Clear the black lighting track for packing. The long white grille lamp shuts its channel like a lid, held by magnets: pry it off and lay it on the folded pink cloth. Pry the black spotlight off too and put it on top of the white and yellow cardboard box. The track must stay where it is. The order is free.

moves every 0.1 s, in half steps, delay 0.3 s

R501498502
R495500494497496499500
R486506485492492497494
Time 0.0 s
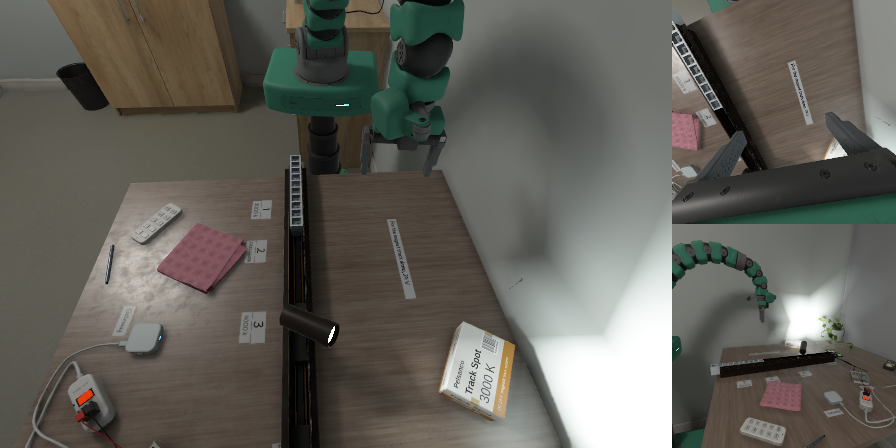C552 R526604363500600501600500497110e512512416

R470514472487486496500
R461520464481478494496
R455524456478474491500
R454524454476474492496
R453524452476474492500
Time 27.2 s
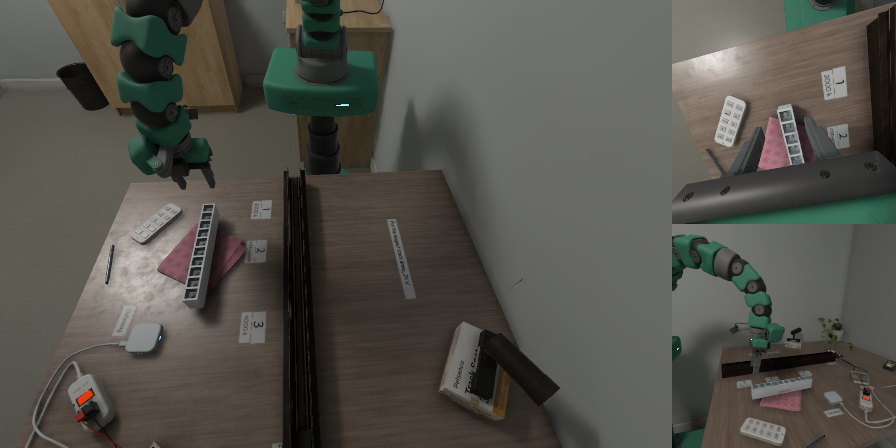C552 R417635382499599513600500508056e436534420

hold
hold
hold
hold
hold
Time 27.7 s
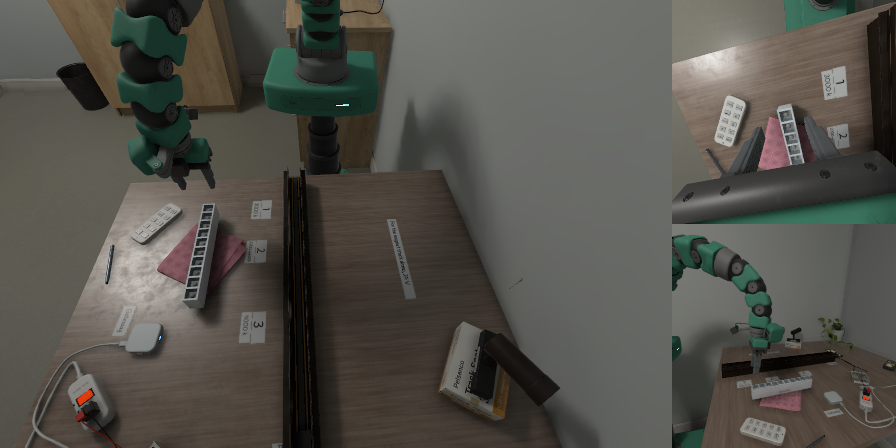C552 R417635382499599513600500508056e436534420

hold
hold
hold
hold
hold
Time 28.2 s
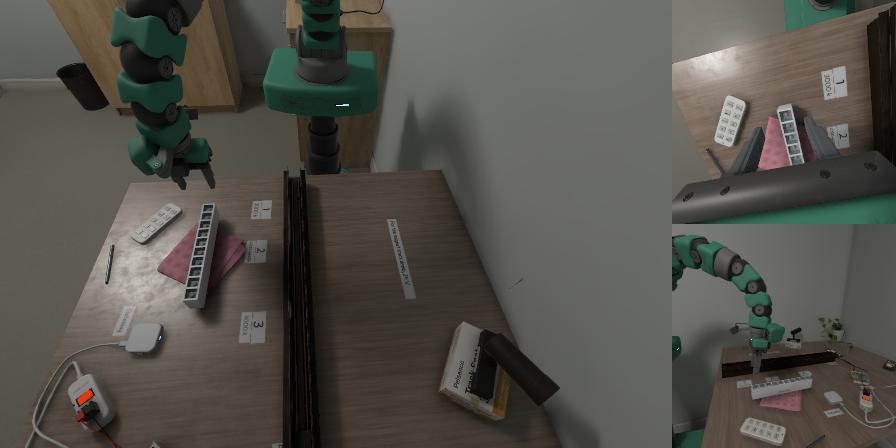C552 R417635382499599513600500508056e436534420

done
